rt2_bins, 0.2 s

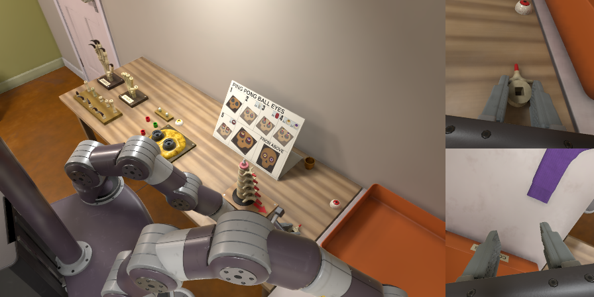R 414 -490 289, 0 1 -100, -78 63 1, 57. L 589 -93 22, 81 0 -59, 2 -100 2, 32. Base. Camera 110 -539 1093, 31 63 -71, 87 -49 -5

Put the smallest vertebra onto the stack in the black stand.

0 128 128 128 128 128 128 100 128 127 141 128 129 127 181 128 128 128
